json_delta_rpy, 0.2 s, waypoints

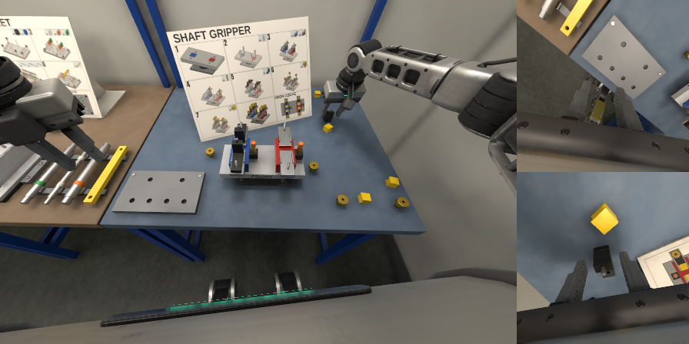R 625 -319 37, 25 -2 -97, 6 100 0, 48. L 345 285 187, 0 0 -100, 37 -93 0, 34. Base. Head -6 54. Camera 112 -7 428, 58 -6 -81, -10 -100 0

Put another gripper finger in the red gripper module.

{"right": {"position": {"x": -0.2, "y": 0.4, "z": -2.1}}, "left": {"position": {"x": 0.2, "y": -0.2, "z": 0.2}}, "base": {"forward": -0.1, "left": 0.0, "turn_left": 0.0}, "head": {"pan": 0.0, "tilt": -0.2}}
